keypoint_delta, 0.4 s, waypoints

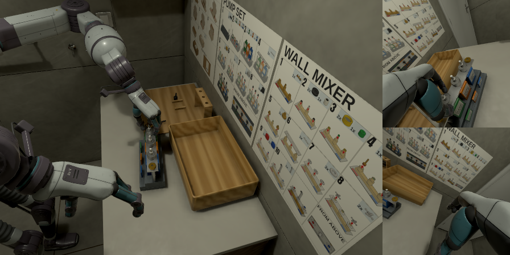R -183 502 264, 1 100 0, 99 -1 12, 119, tips 21 -14 152, 30 130 154, 6 130 154. L -155 678 698, -1 100 0, -89 -1 46, 21, tips 22 -29 153, 23 -87 154, 8 -55 88. Camera 1711, 2 69 72, 100 -2 0

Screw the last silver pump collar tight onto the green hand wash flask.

R500499500499499501499501500t500500500i500500500m500500500 L500501502491500489507500509t499501500i499500501m500501505
